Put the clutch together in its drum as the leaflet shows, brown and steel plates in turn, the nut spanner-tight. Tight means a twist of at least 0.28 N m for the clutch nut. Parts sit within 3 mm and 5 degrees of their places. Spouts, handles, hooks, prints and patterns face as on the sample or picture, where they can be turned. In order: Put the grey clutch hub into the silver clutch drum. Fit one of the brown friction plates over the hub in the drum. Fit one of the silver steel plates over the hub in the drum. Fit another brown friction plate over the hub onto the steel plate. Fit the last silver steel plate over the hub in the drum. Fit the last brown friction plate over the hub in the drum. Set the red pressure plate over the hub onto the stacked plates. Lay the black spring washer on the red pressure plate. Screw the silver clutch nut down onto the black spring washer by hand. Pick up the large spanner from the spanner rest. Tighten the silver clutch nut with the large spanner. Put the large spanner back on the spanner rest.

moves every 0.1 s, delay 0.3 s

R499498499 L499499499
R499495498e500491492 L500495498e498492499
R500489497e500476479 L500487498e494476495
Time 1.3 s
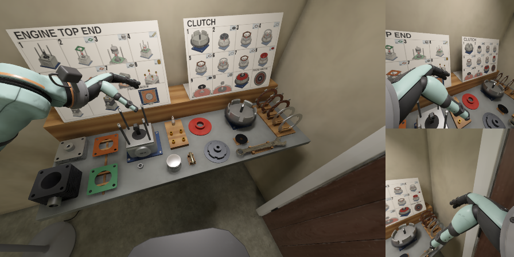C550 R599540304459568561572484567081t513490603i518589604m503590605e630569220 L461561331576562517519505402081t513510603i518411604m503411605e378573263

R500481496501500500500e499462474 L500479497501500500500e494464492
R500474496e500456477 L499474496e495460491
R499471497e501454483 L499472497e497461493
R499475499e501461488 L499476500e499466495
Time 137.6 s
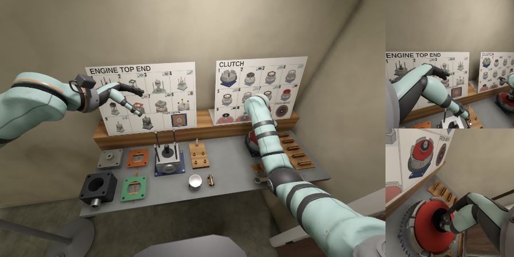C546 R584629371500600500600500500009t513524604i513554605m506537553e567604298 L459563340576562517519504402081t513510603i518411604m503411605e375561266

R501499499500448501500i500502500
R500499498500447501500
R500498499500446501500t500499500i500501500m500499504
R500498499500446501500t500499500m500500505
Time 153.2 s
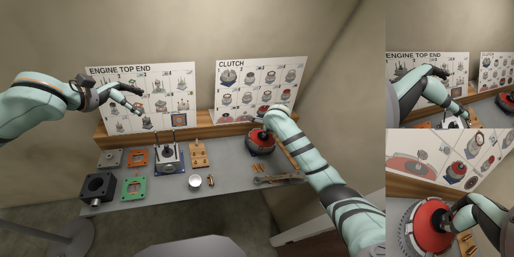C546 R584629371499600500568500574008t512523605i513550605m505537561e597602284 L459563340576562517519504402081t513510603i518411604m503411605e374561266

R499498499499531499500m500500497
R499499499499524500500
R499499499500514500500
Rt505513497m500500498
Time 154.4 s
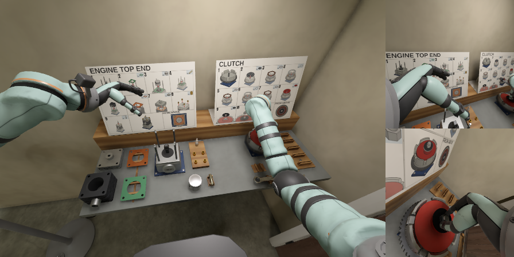C546 R584629370500600500600500508008t513524605i513553606m505535557e570605297 L459563340576562517519504402081t513510603i518411604m503411605e374561266

Rt500487497i503511497m502528504
Rm502514499
hold
Rm500503500
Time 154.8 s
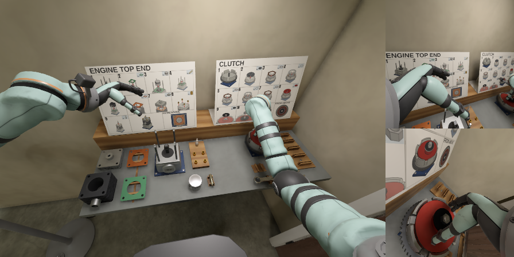C546 R584629370500600500600500508077t513493604i519585606m504581606e570605297 L459563340576562517519504402081t513510603i518411604m503411605e374561266

R500496499t500503501i500496501m500495500
R501489499t500509501i500490501m500489500
R501484498500498500500t500511501i500488500m500488500
R502483493500493500500t500512500m500488500
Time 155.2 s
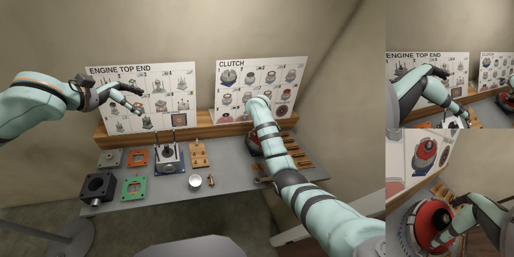C546 R584629370500600500600500508081t513490603i520588605m506590605e570605297 L459563340576562517519504402081t513510603i518411604m503411605e374561266

R503486487500488500500t500511500i500492499m500488500
R504493484500484500500t500511500i500489500m500488500
R505499483500482500500i500491500m500492500e527509479
R506502482499481500500t500505500i500498500m500499500e531506477
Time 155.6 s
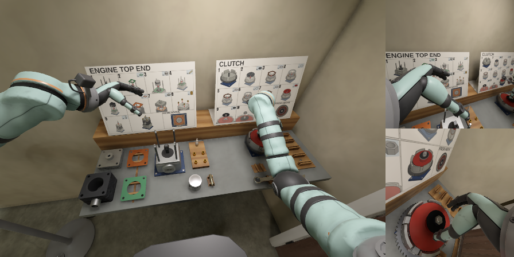C546 R584623368500600500599500515061t513502605i520575605m506575605e570605296 L459563340576562517519504402081t513510603i518411604m503411605e375561266

R506503482499482501500t500501500i500498500m500498500e529504477
R505502483499482501500t500504500i500496500m500496500e529502477
R504501483499481501500
R505501483500482501500t500504500
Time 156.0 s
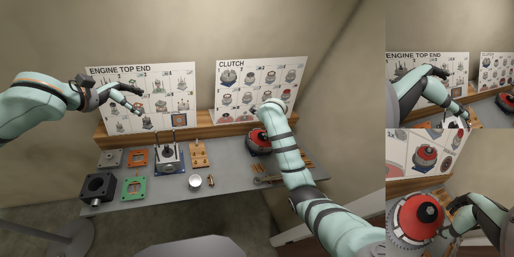C546 R586623361500600499591500542044t513511605i520567605m506567605e580610287 L459563340576562517519504402081t513510603i518411604m503411605e374561266

R505501483500482500500
R505501482499482500500t500500499
R505501482499482501500t500502500i500499500m500499500
R505501483500482501500t500501500i501500500m500501500
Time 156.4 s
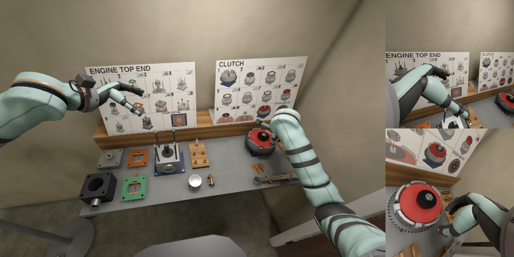C546 R588624355500600499578501563037t513514605i520563605m505563605e593610276 L459563340576562517519504402081t513510603i518411604m503411605e374561266

R505502483500482501500m500501500
R505502483499481501500
R505501483499481500500
R504501482500482500500
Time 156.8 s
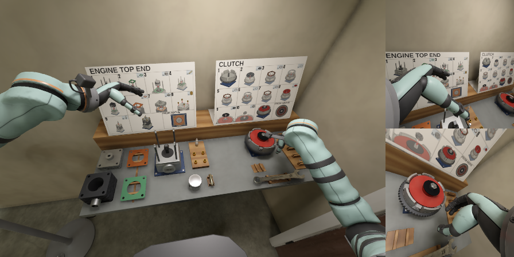C546 R590625347500600498554501584034t513516604i520562605m505563605e605607265 L459563340576562517519504402081t513510603i518411604m503411605e374561266

R505501482500482501500m500499500
R505501483499482501500i499500500
R504502483499482500500
R504502483500482500500
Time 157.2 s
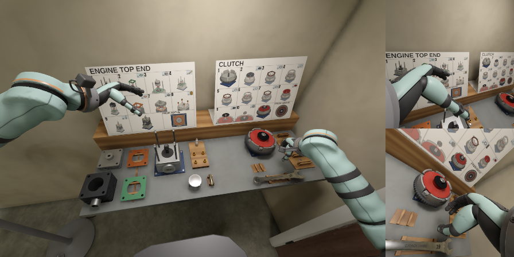C546 R592627339500600498528502596035t513516605i521563605m506563605e613603253 L459563341576562517519504402081t513510603i518411604m503411605e374561266

R504506483500482501500
R504516485499484501500
R503525488499488500500
R501530493500494500500
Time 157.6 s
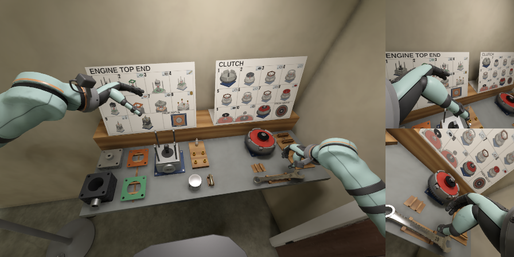C546 R594628333501600497503503600034t513516605i520563605m505562605e617599243 L459563341576562517519504402081t513510603i518411604m503411605e374561267

R500529498
R500522499
R500513499
hold
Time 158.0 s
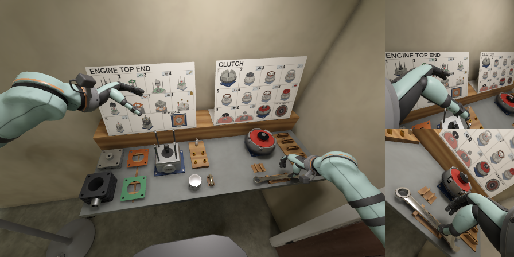C546 R596640329500600497485503599034t513516605i520563605m505562605e616600236 L459563341576562517519504402081t513510603i518411604m503411605e374561267

hold
hold
R500499499
R499500499
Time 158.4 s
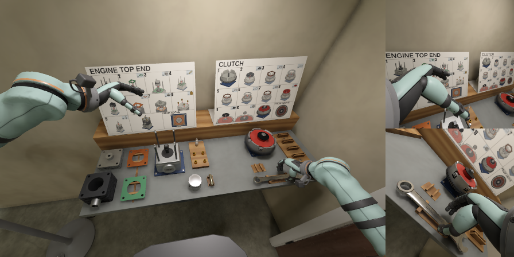C546 R596645328500600497485503599034t513516605i520563605m505562605e614603235 L459563341576562517519504402081t513510603i518411604m503411605e374561267

R499503499e495505500
R500506499
R500509499
R500509499
R500507500
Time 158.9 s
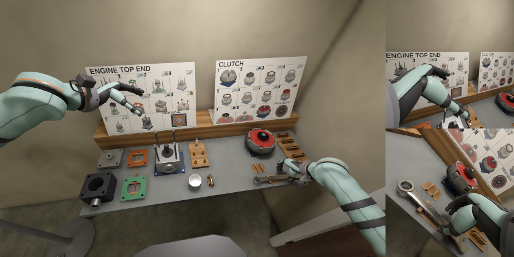C546 R596646328500600497485503599034t513516605i520563605m505562605e613604235 L459563341576562517519504402081t513510603i518411604m503411605e374561267

R500506499
hold
R499499499
hold
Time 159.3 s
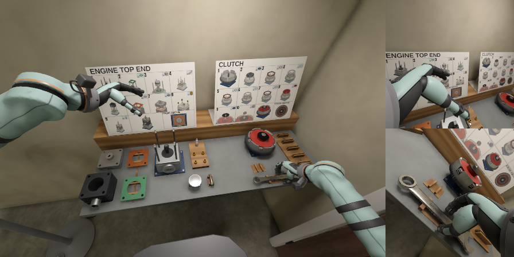C546 R596650328500600497485503599034t513516605i520563605m505562605e611606235 L459563341576562517519504402081t513510603i518411604m503411605e374562267

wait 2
Rt500501500i500499500m500499500
Rt500505500i500495500m500495500
hold
Rt500505500i500495500m500495500
Rt500504500i500495500m500495500
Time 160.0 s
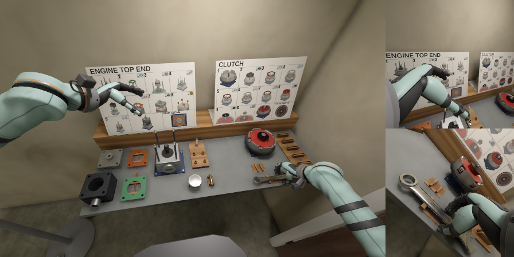C546 R596652328500600497485503599034t513516605i520563605m505562605e611606235 L459563341576562517519504402081t513510603i518411604m503411605e374562267

Rt500504500i500495500m500495500
Rt500504500i500495500m500495500
Rt500504500i500495500m500495500
Rt500499500m500500499
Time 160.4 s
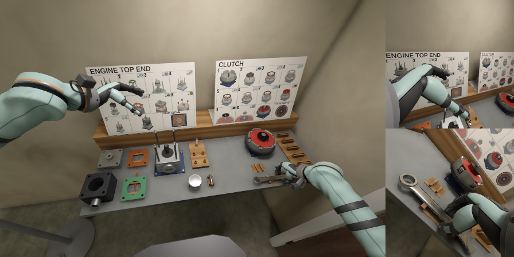C546 R596652328500600497485503599024t513521605i520557605m505557605e611606235 L459563341576562517519504402081t513510603i518411604m503411605e374562267

Rt500506498i500498499m500498498
Rt501512496i499496498m500495497
Rt501518494i499494497m499493497
Ri499493498
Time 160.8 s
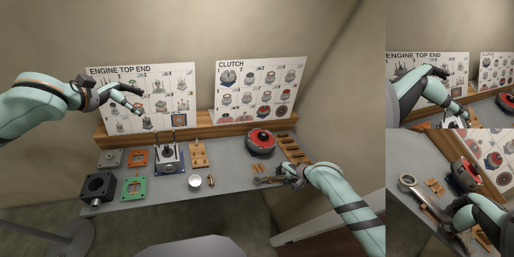C546 R596652328500600497485503599018t513522605i520552606m506553605e611606235 L459563341576562517519504402081t513510603i518411604m503411605e374562267

Rm499493498
Rt501515496
R500493499
R500486499
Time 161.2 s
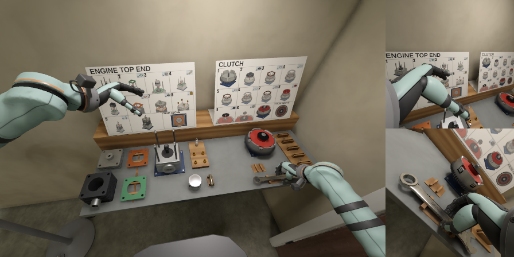C546 R596652328500600497485503599015t513525604i520553605m505553605e611606235 L459563341576562517519504402081t513510603i518411604m503411605e374562267

R499479500500497500500
R498473501500492500500
R497474502500487500500
R497479503501484501500
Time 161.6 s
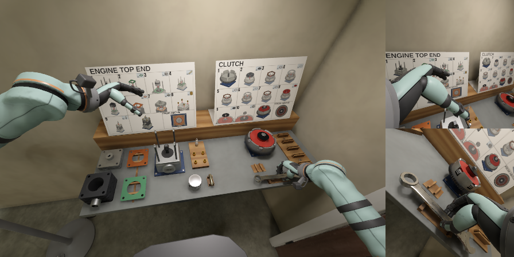C546 R596648328500600497485503599015t513525604i520553605m505553605e612605235 L459563341576562517519504402081t513510603i518411604m503411605e374562267

R497481503501483501500e510488510
R497482503500482500500
R496483503500482500500
R496483503500483501500
